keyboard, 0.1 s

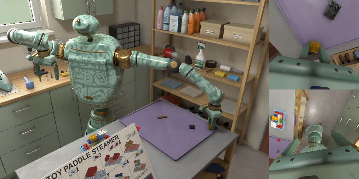R -487 497 1151, 0 100 0, -94 0 35, 110. L 453 812 1110, 0 100 -1, -10 1 100, 31. Base. Camera 838, 0 45 89, 100 1 0

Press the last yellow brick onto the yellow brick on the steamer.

L> x10
